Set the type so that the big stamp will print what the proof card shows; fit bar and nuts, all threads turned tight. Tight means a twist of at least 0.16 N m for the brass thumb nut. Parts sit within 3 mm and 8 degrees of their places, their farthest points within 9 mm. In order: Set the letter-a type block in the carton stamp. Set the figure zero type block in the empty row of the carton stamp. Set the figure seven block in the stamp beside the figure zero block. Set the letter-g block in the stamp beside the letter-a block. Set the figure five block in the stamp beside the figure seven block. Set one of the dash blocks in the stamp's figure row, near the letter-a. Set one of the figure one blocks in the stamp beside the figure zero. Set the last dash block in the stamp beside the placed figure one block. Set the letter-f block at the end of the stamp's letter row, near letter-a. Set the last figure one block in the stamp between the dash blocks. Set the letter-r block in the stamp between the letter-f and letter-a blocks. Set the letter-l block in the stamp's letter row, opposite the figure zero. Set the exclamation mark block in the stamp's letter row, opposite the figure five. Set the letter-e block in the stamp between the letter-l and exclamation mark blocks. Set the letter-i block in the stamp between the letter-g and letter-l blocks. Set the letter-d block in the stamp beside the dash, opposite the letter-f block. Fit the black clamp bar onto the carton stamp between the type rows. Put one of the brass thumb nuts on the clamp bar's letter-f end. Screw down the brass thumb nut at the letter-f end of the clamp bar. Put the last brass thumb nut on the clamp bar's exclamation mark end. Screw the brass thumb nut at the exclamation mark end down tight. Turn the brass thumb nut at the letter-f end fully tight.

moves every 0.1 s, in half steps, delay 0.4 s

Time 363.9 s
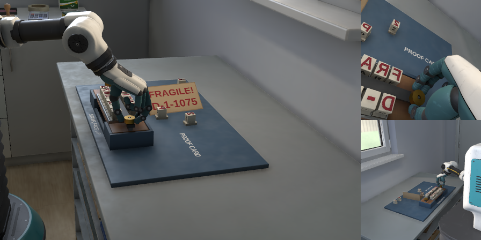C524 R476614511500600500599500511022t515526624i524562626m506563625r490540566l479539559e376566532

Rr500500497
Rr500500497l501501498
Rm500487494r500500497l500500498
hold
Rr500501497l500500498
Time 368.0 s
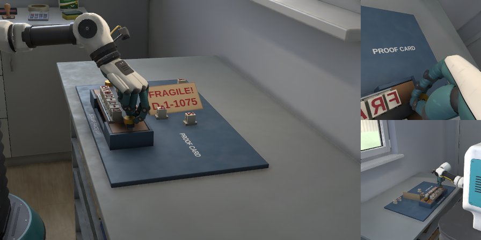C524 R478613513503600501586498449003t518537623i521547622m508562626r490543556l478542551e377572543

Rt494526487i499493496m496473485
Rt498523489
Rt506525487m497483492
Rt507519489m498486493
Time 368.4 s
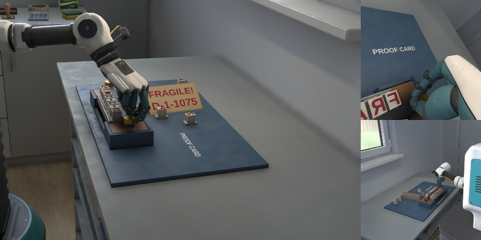C524 R478613513503600501586498449003t517537623i521547622m508561626r490543556l478542551e377572543

hold
Rt506513492i500495498m498488494l500500501
R488500491t504496500i502508502m500501498r500499504
Rt502476505i503519504m501515501r500496506l501498505
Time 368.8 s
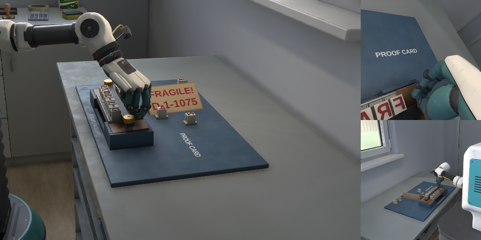C524 R479613515504600502586498450000t512547619i522548621m507552623r490543556l478542551e377572543

Rt501470506i503524504m501518501r500498505l501497507
Rt499472505i501518502m500516500
Rt498481503m500507500r500500502l500499504
Rt500496501i499502500m500501500r500500502
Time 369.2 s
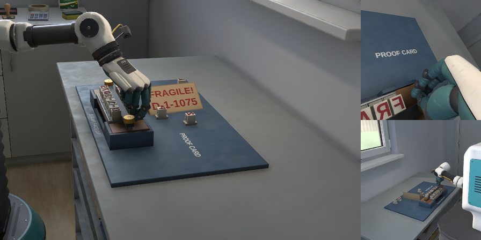C524 R479613515504600502586498450000t514547617i524552623m506558625r490542558l478542552e377572543

Rt500502500i499500500r500500502
Rr500500502
Rt500503500r500500502
Ri500499500
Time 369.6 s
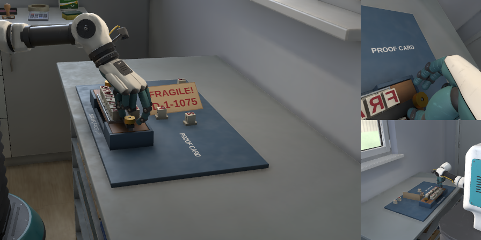C524 R477613513503600501586498449042t515517623i525573626m506575626r490540563l478539558e376572543

Rm500499500
Rt500501500i499499499
R496496501498498501500
R489496493497486505500
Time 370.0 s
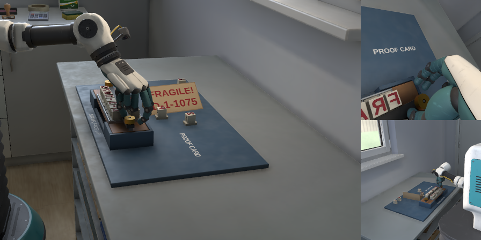C524 R478613513503600501586498449039t515520624i524573626m506573626r490540566l478539559e377572543

R483498485497472505500
R484498482500456503500
R489498489500446500500
R491496492500442500500
R492496496500442500500
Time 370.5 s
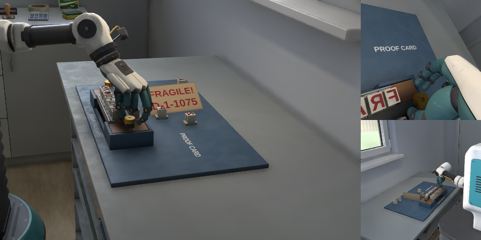C524 R477613512500600500589500455037t515521624i523572625m506572626r490540566l478539559e377572542

R495494497500450503500
R496494498498462504500
R496496498500478503500
R496496501
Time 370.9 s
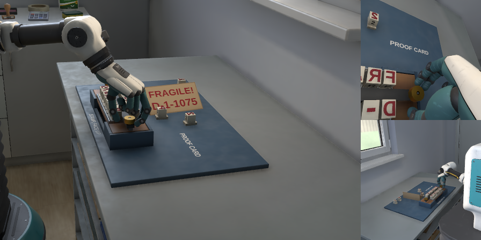C524 R475614510499600499600501494037t515521624i523572625m506572626r490540566l478539559e374569533

hold
hold
hold
Ri501499501
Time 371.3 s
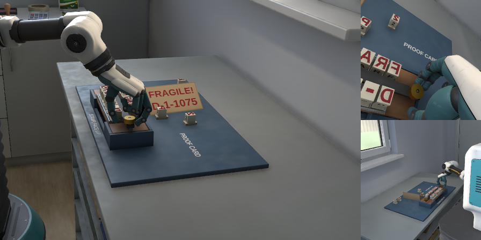C524 R475614509498600499599502512037t515521624i523573625m506572626r490540566l478539559e376566531

hold
R496496501
hold
Ri499498499
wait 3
R503496508
R508494514500502497500
R508494514502502496500
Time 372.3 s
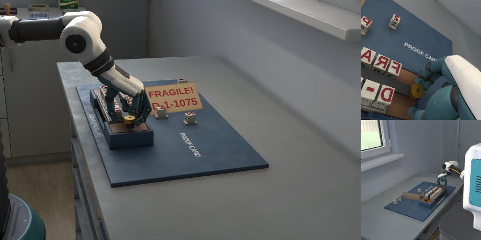C524 R474614509498600499599502512037t515521624i524573625m506572626r490540566l478539559e376566531

Ri500501500
hold
hold
Rt500504500i500496500m500494499
hold
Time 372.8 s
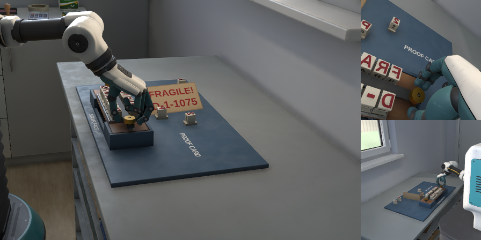C524 R476614511499600500599501511036t515521624i523571625m506572626r490540566l478539559e377566532

Ri500496500m500494499
Rt500503500i500496500m500495500
Ri500496500
Rt500503500i500496500m500496500
Rt500503500i500496500m500495500
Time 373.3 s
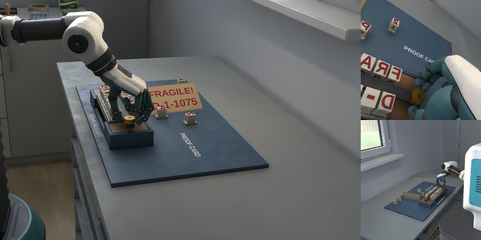C524 R476614511499600500599501511030t515524624i524569625m506568625r490540566l478539559e377566532

Rt500503500i500495500m500501500
Rt500503501i500501500m500501500
Rt501512497i499494498m500493497r500500499l501500499
Rt502523492i498488496m500487495r500500497l501500497
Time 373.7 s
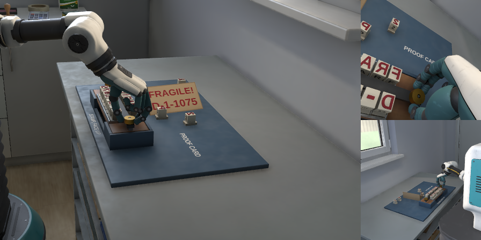C524 R476614511499600500599501511023t515526624i524565625m506563625r490540566l478539559e377566532

Rt502520493
Rt502523491i498486495m499487494r500500497l501500497
Rr500500497l501501497
Rm499488495
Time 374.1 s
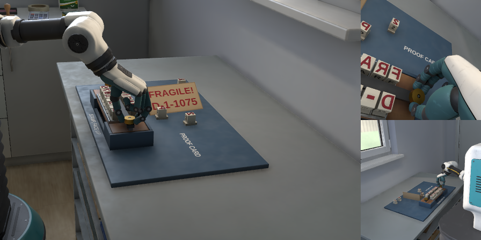C524 R476614511499600500599501511019t515530624i524564625m506562625r490540565l479539559e377566532

R497494502r500500497l500500498
Rl500500498
Rt503523492r500501497l500500498
hold
hold
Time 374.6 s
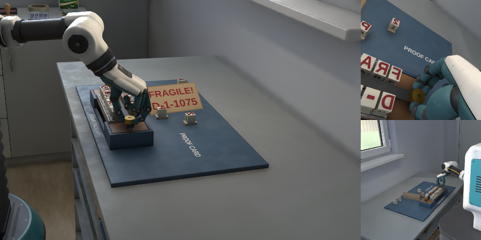C524 R476614511499600500599501511017t515530624i524562625m506561625r490540560l479540554e377566532

R497492502r499501499l500501499
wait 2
R497492502499514498500r500501499l500501499
R497492502499528498500
R497494502499536498500
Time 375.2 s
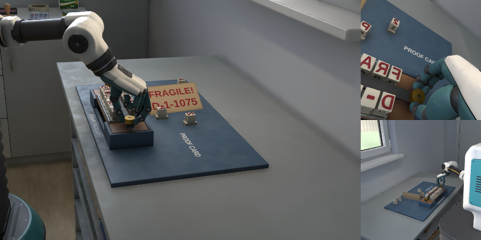C524 R476614511499600500599501511017t515530624i524562625m506561625r490541557l479540552e376566532

R498494501500538500500t505525490m500487493r500501499
R498494501500538500500t507529488i497486494m499484492
R498494501500538500500t509532486i497485494m499482491
R498494501498540501500t510534485i497484494m499481491
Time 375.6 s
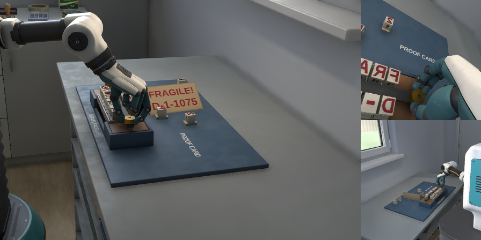C524 R476614511500600500600500499017t513530624i524562625m506562625r490542556l478541551e375568533

R497494500498538501500i498485494m499480490
R496494501500530500500
R496494501500520500500
R496494501501514502500t512535484m495478489
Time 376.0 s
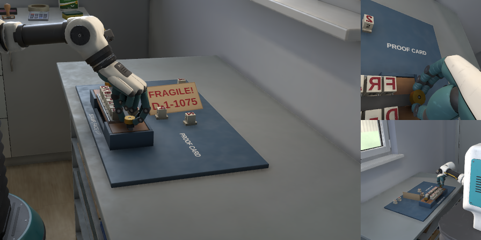C524 R476614511500600500597500474018t511530624i523561624m507563626r490543556l478541551e375570536

R496494501500514503500
R496494501500514503500
R500494503500512500500t511533484i496482493m505488494
R500492503500508500500t508532485i496479492m504495498
